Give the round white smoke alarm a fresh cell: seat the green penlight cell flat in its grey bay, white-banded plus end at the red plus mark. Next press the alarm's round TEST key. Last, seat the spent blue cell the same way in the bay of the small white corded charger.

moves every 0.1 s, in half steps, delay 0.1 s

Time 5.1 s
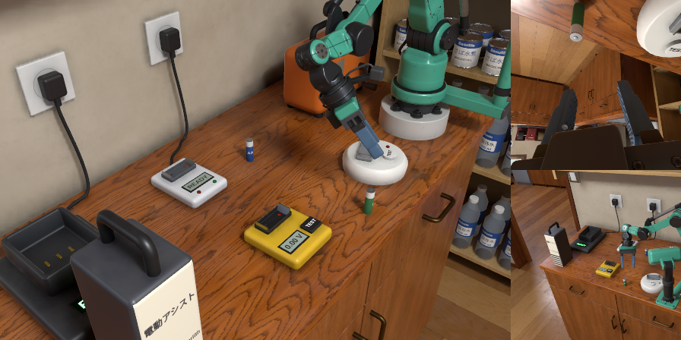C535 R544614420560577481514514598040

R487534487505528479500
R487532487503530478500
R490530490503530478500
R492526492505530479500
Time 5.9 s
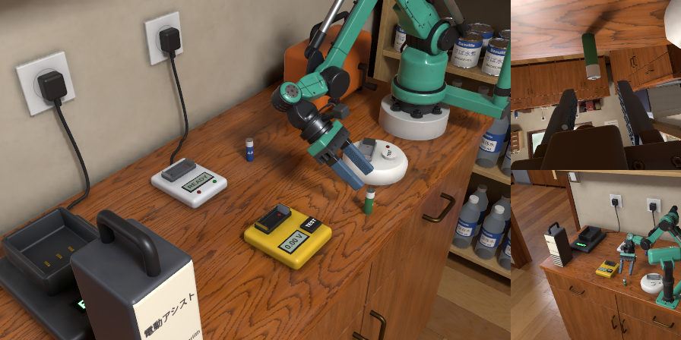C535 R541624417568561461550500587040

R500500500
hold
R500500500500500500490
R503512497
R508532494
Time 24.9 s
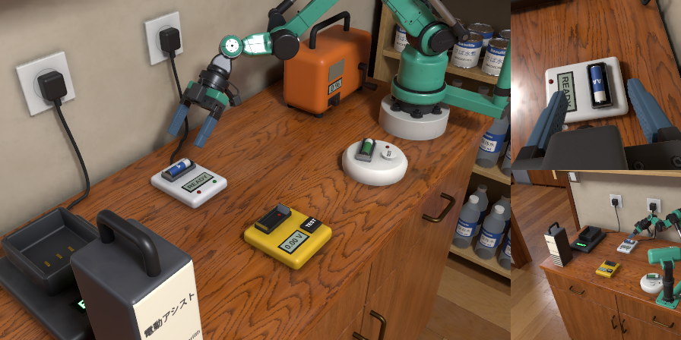C535 R465616446454570445424501564060

R532472538
R519484523
hold
hold
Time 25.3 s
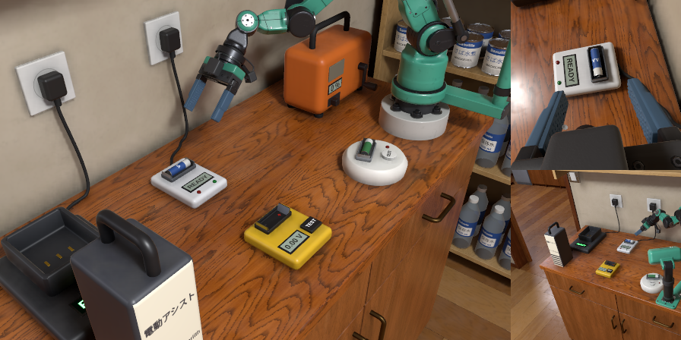C535 R470611452454570445424501564060

hold
hold
hold
hold
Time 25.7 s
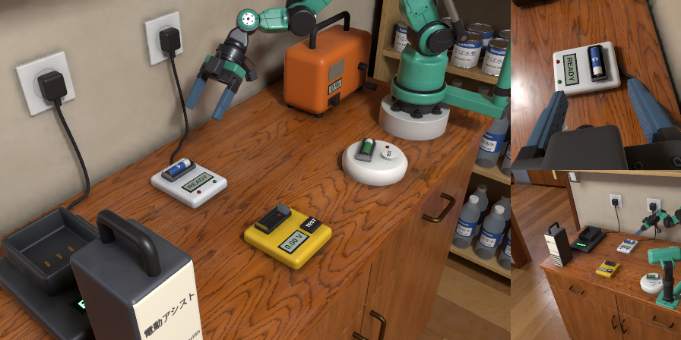C535 R470611452454570445424501564060

hold
hold
hold
hold
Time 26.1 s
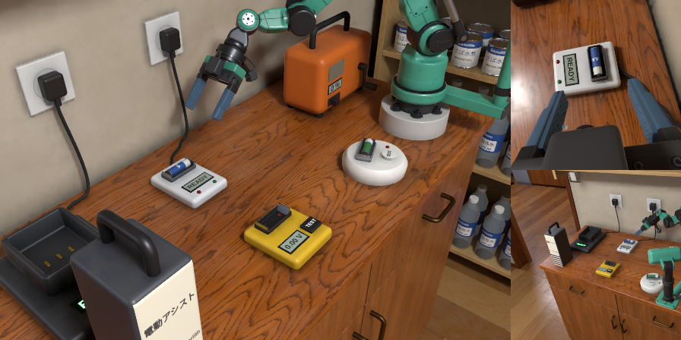C535 R470611452454570445424501564060

done
